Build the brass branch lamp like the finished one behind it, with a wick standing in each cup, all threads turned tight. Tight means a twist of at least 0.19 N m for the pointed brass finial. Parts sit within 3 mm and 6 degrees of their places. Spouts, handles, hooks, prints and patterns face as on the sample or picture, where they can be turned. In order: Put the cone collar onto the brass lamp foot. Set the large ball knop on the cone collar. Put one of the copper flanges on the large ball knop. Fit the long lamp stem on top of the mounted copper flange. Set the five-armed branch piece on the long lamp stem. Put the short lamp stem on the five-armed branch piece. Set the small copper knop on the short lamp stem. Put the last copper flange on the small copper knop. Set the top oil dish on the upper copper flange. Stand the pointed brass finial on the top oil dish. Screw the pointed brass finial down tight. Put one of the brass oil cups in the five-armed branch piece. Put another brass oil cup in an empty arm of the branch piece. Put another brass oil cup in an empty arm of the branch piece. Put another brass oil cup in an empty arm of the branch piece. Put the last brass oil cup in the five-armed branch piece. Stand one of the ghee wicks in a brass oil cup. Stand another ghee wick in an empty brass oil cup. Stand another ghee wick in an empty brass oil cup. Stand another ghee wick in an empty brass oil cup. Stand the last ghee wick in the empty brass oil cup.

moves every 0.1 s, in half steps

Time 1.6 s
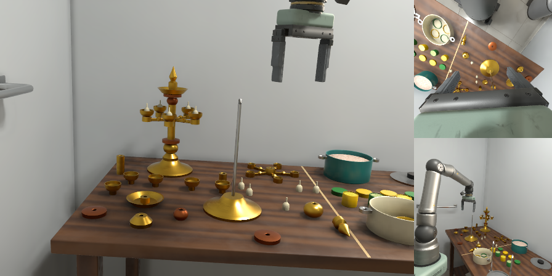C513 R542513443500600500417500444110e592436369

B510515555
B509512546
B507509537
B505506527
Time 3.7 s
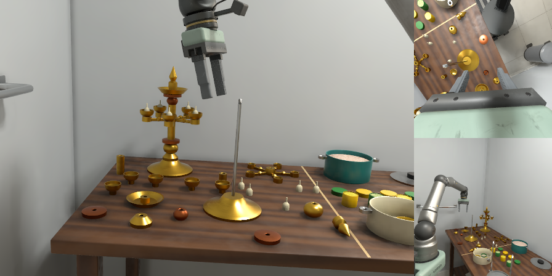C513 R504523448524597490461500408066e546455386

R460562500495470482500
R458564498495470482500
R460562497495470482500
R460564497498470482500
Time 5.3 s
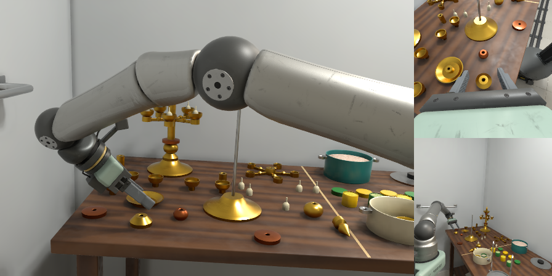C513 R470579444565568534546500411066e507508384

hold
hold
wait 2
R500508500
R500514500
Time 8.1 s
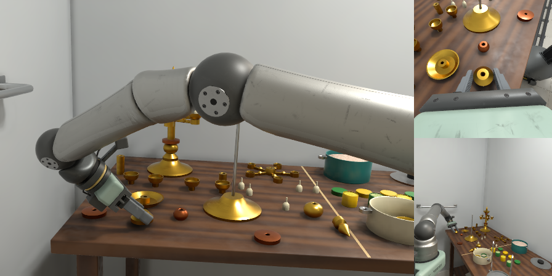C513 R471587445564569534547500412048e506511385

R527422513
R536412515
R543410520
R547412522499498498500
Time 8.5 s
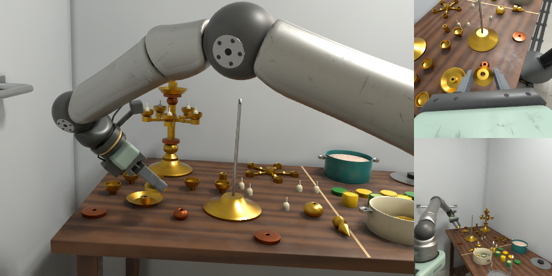C513 R477571448564569534547500412048e511494383

R550412523
R550414523
R550414523502500499500
R551414525
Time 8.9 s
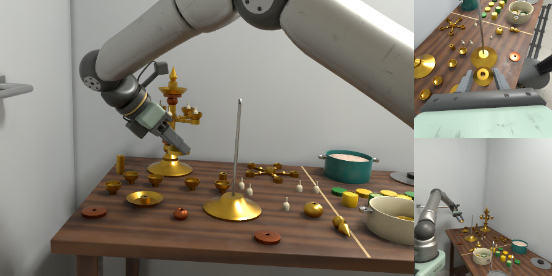C513 R490550453564568535548500412048e520478382

R551414525500498500500
R554416525
R554418525
R551424525
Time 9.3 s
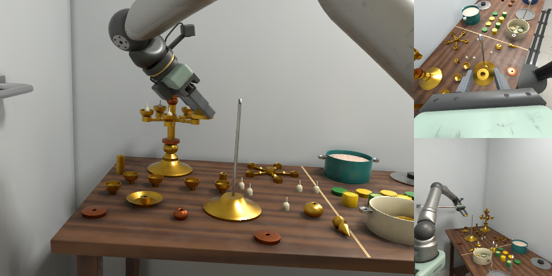C513 R500533458563569536549500413048e530465381

R547434525
R536452520
R525472513
R512486504502498499500
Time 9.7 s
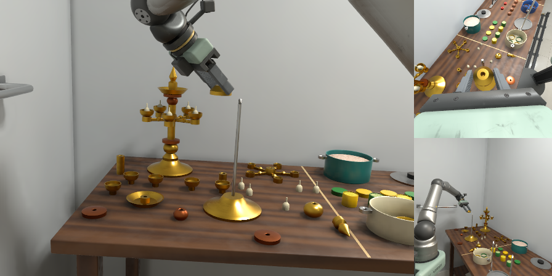C513 R509521463563569535549500413048e536460382

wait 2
R498500501
hold
R500500500
hold
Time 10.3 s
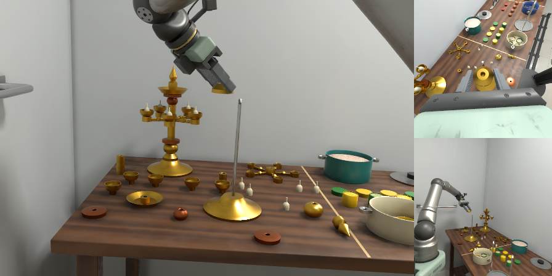C513 R510520464563568536550500413048e537459381

hold
R509498506
R519498512
R532500517
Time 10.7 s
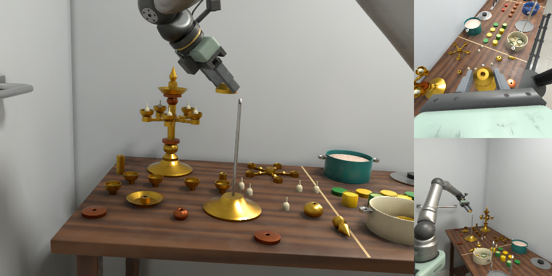C513 R513520465563568536550500413048e538459382

R536502520
R532502517
R525504513
R517506508
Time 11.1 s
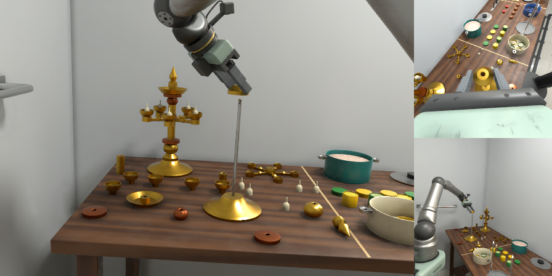C513 R520521469563568536550500413048e541457383

R509506506
R504506502
R500508500
R500508500
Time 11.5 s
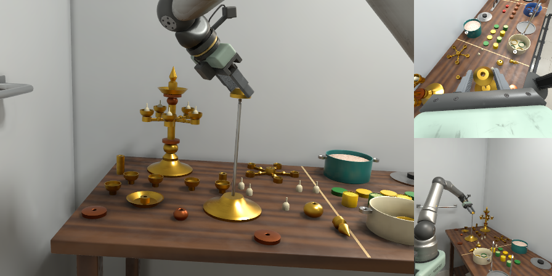C513 R521523469563568536550500413048e541457383

R499510498
R500512500
R500514500
R500524500e487510499
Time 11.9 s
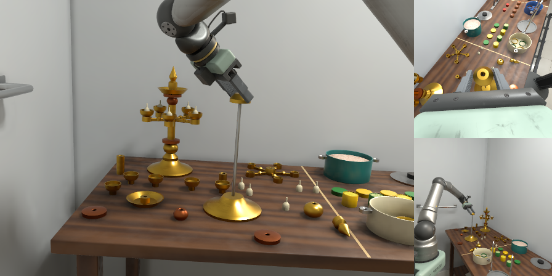C513 R521526470563568536550500413048e540457383

R499534498
R497548499
R500564500
R500582500
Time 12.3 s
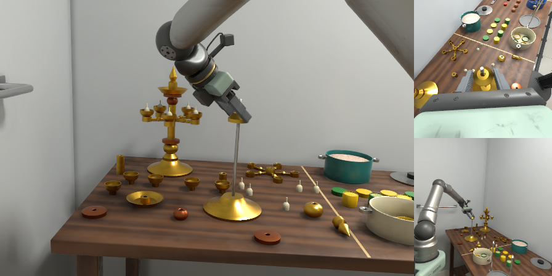C513 R520539469563568536550500413048e536461384

R500592500
R500598500
R500598500
R500598500
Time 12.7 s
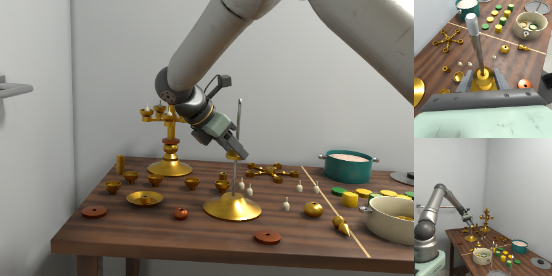C513 R521561470564568536550500413048e530469388

R499596498
R499580498
R500560500
R500542500
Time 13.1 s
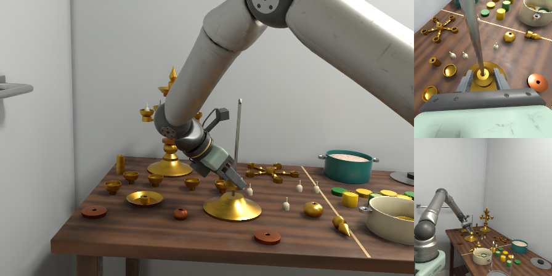C513 R521577470564568536550500413048e524478391

R500528500
R500516500
R500512500
R499508498
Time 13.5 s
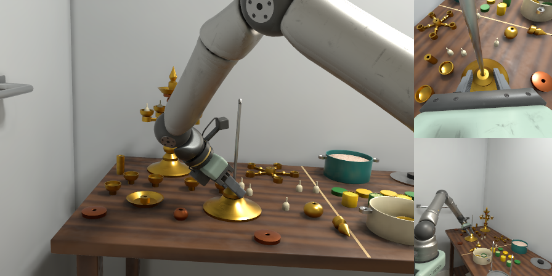C513 R520581470563568536550500413048e522481392

R500504500500500500518
hold
hold
hold
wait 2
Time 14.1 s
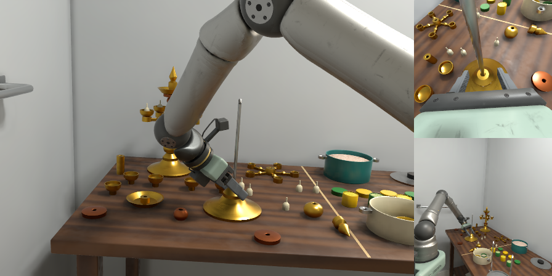C513 R520581470563568536550500413066e522482392

R489492490
R480482480
R478468462500498500500e499476465
R485460446500496500500
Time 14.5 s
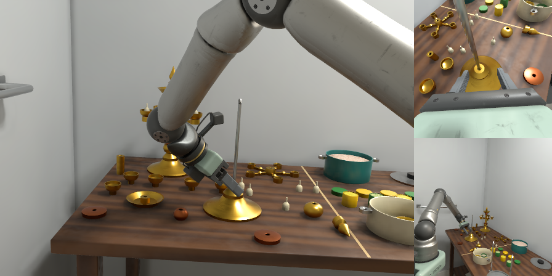C513 R517578465563568537550500414066e522479388

R505460437500494500500
R531464445500494500490
R556468462499496498500
R574476482499496498500
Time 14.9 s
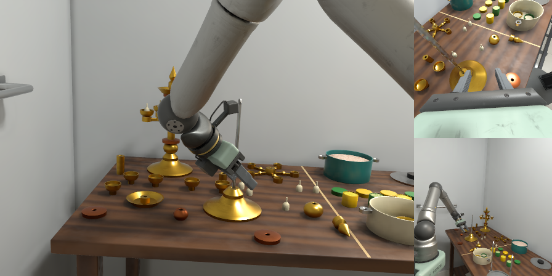C513 R525569453562568540554500416056e528467379

R585486503
R592492518500500500500
R593502531
R591512535
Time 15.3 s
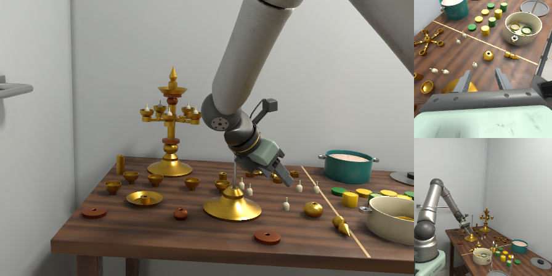C513 R546568458561568540555500416056e535460380

R587522537
R585528536
R576534530
R563540524
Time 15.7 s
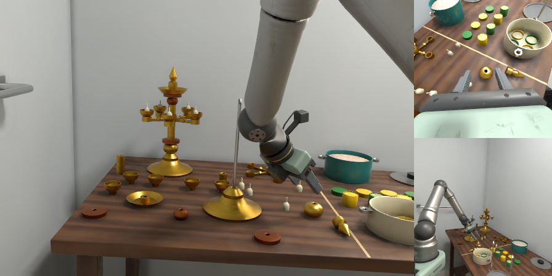C513 R563575465561568540555500416056e536462387

R542534514
R525526506
R510512501
R503504501
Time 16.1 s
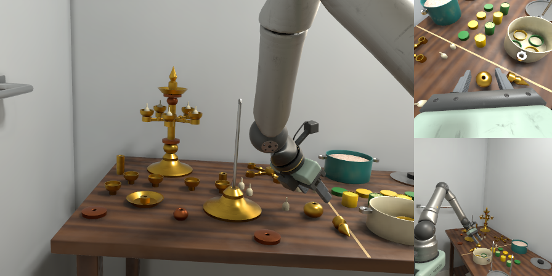C513 R568580466561568540555500416056e534466390

R500500500
hold
hold
R500506500e492506498
R500512500e488512500
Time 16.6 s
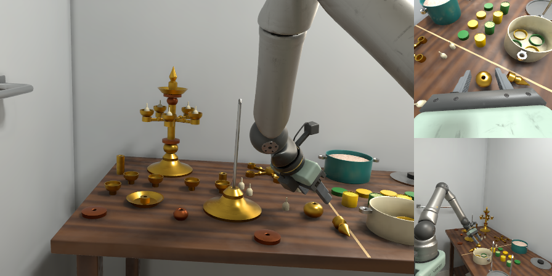C513 R568580466561568540555500416056e533466390

R498520501e486518504
R500528500
R500532500
R500530500
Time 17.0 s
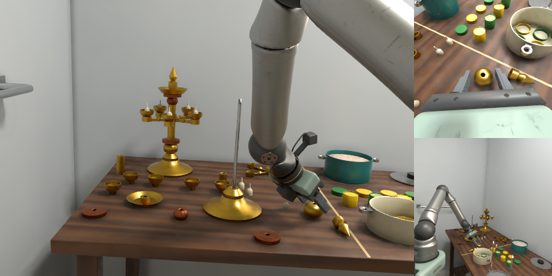C513 R568587466561568540555500416056e530471392

R500524500
R500516500
R500510500
hold
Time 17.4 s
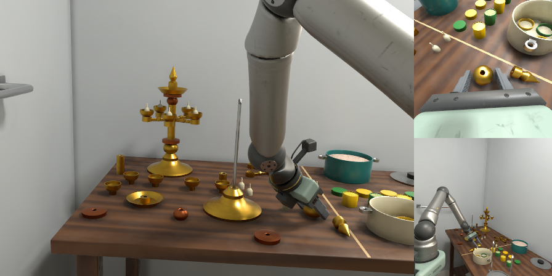C513 R568590466561568540555500416056e528474393

R500502500
R500500500500500500460
R500500500500500500460
R500500500500500500460
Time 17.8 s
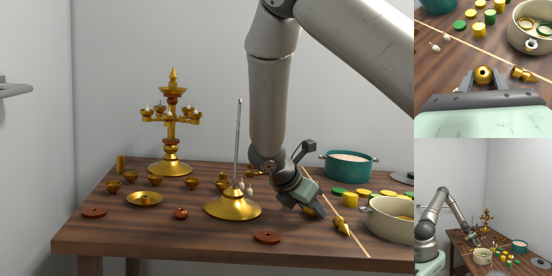C513 R568590466561568540555500416044e528475393

R500500500500500500490
R500500500500500500490
R500500500500500500490
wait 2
R496484498
R491466496
R477444493500498500500
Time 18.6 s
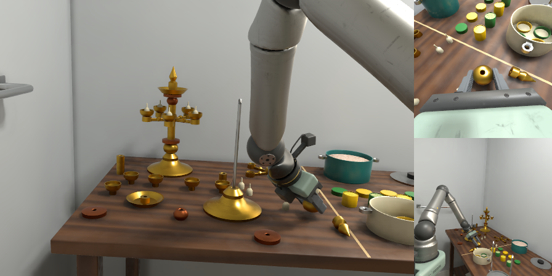C513 R567585466561568540555500416044e529472392

R462428489
R447422484500498500500
R439424482500496500500
R435424480500494500500
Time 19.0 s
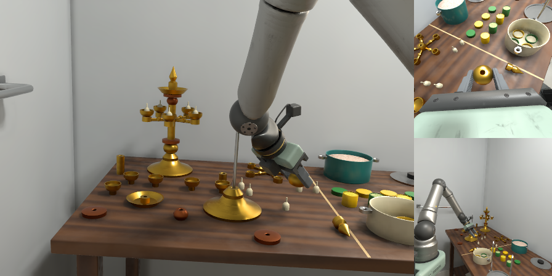C513 R555568462560569542557500418044e537460384

R432428479500494500500
R431432477500494500500
R430432476500494500500
R428432477502494499500
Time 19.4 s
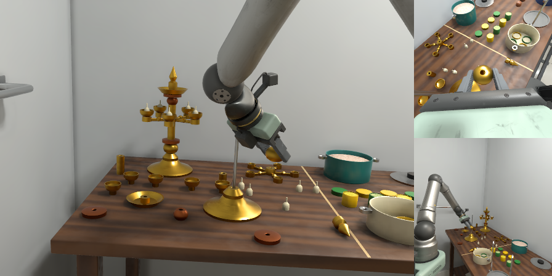C513 R539553457557569545561500421044e544453376

R427434482502494499500
R428432491
R430428502500496500500
R431428511500496500500
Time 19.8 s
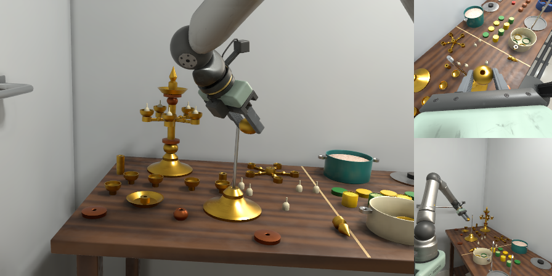C513 R523537455556569547564500423044e545451373

R434426516502496499500
R445428521
R455434522500498500500
R470452516e488508503
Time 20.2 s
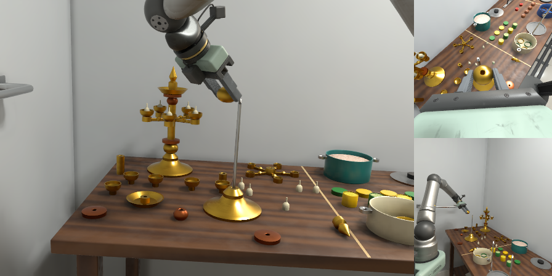C513 R512523460555569548565500424044e543453374

R484466512
R492482505
hold
R500500500
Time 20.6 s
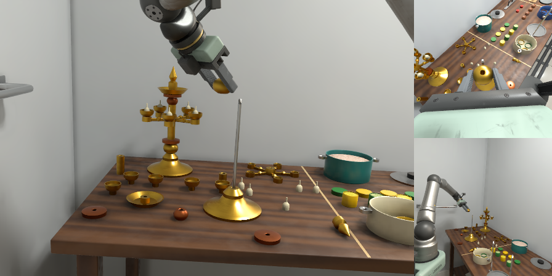C513 R510520461555568548565500424044e542453374

hold
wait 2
R510498508
R521498518
R530500526
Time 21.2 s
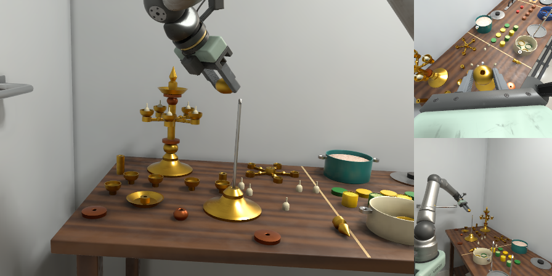C513 R512520463555568548565500424044e543453375

R535500530
R534502528
R526504522
R515504512
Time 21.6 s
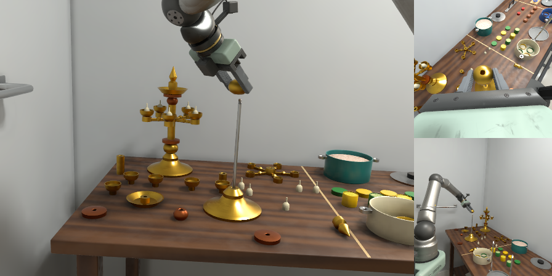C513 R519521469555569548565500424044e545452377

R510504508
R505506504
R500508500
R499508498
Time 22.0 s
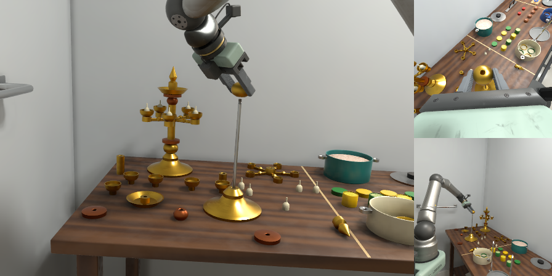C513 R521522470555568548565500424044e545452378

R499508498
R500510500
R500514500
R500522500
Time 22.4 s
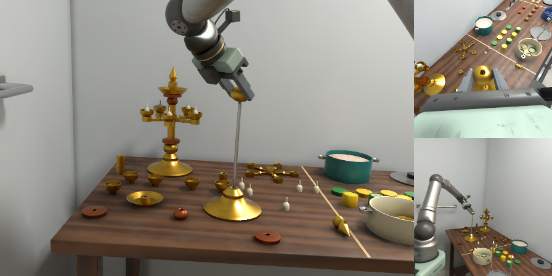C513 R521525470555568548565500424044e544453378

R499530498
R499544498
R500558500
R500574500
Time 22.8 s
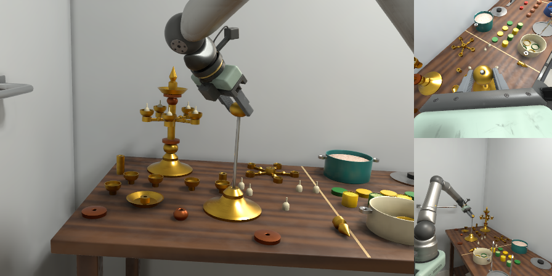C513 R520535470555568548565500424044e541456379

R500584500
R500588500
R499590498
R499590498e459542510
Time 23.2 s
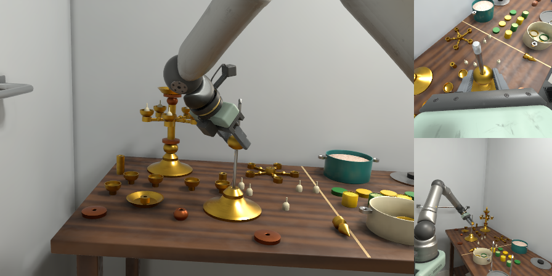C513 R520555470555568548565500424044e533463383

R500586500
R500570500
R500554500
R499538498
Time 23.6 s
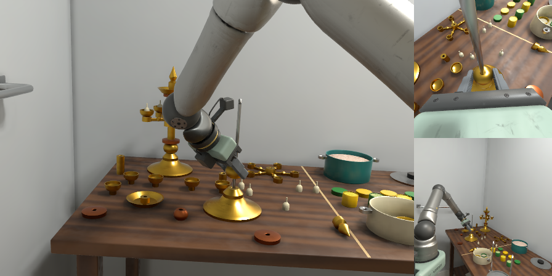C513 R520571470555568548565500424044e526471385

R499524498
R502514499
R500510500
R500506500
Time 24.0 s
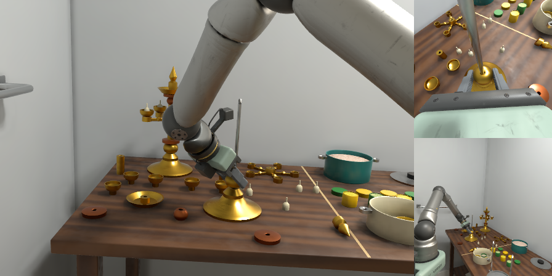C513 R520576470555568548565500424044e524474386

R500504500500500500520
hold
hold
hold
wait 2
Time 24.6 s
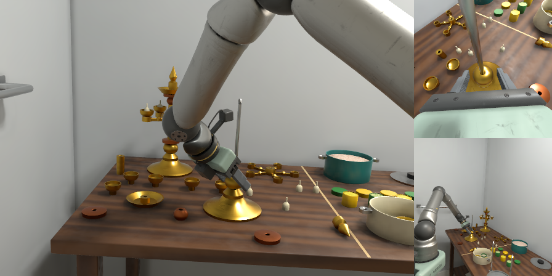C513 R520576470555568548565500424064e524474386

R488490489500498500500
R475482476
R468476457500496500500
R471476440500494500508
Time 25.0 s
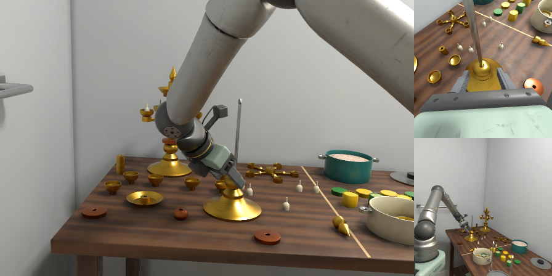C513 R517574466554568548566500425064e525472382

R496478422500492500500
R528486414500494500500
R556500417500496500500
R573514428
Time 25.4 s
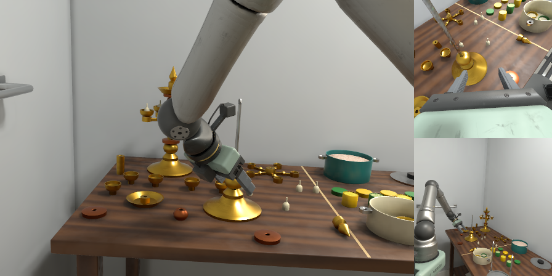C513 R519570449552568551570501429072e530462371

R575530439
R567540448499500498500e496498472
R545540462
R524530478
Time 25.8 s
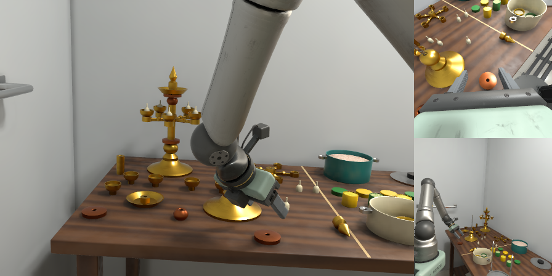C513 R534577436552568552571500430072e530461364

R508516490
R502506496
hold
hold
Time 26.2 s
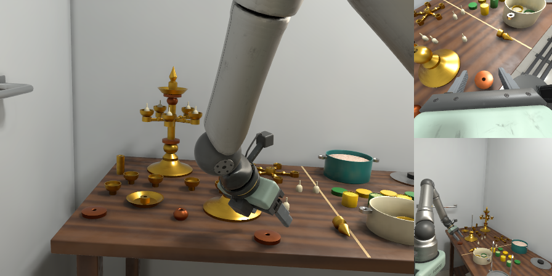C513 R536580434552568552571500429072e529462364

hold
R500506500
R500512500
R500520500
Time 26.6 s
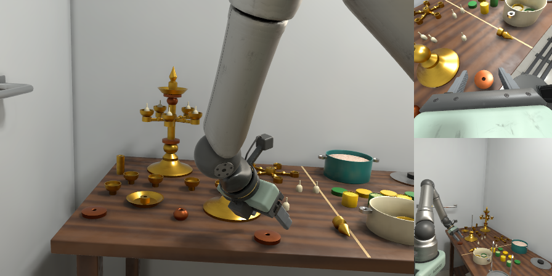C513 R536582434552568552571500429072e528463364

R499528498
R499532498
R500530500
R500524500
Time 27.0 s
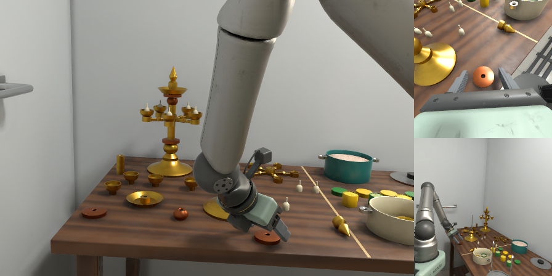C513 R536588434552568552571500429072e523468365

R500518500
R500510500
R500504500
hold
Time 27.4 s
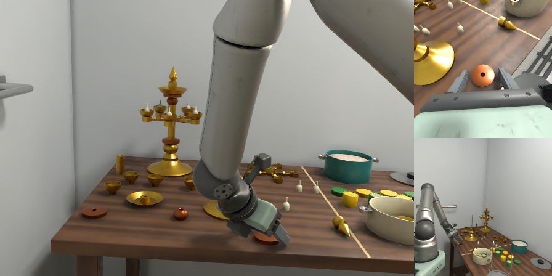C513 R536590434552568552571500429072e522470365

R500500500500500500460
R500500500500500500460
R500500500500500500460
R500500500500500500490
R500500500500500500490
R500500500500500500490
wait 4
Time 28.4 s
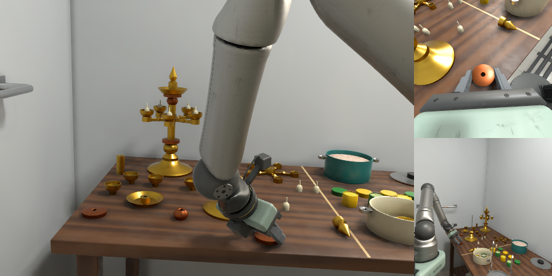C513 R536590434552568552571500429051e522470365

R498482504
R494460506500498500500
R487434513500496500500
R478414518500494500500
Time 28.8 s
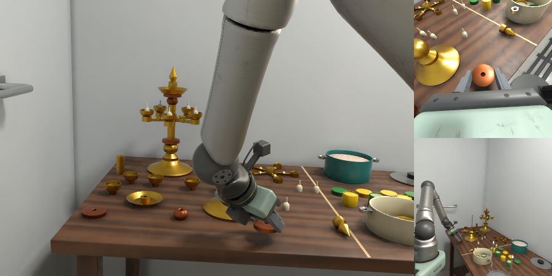C513 R534582435551568552572500431051e527464365

R471404525500492500500
R467402530500490500500
R464402532502490499500
R462402534502490499500
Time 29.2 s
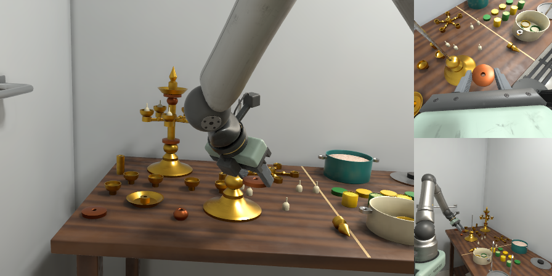C513 R528563441547569555576500435051e541452365

R463404535500488500500
R464404537500488500500
R464404537502490499500e531482497
R462406538502490499500e524488497
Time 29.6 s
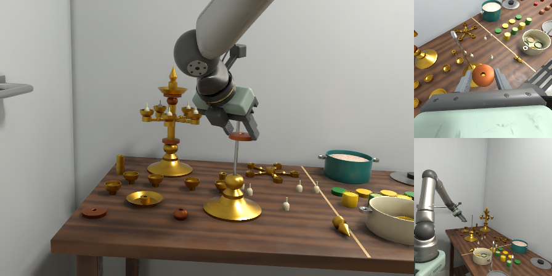C513 R519539449542568559582499442051e550447366

R468410539501490502500e521490503
R476418541501492502500
R485440533
R493464523502498499500
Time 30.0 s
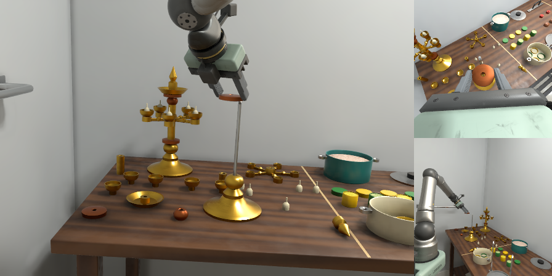C513 R514522458538569562585500447051e553445367

R498482511
hold
hold
hold
hold
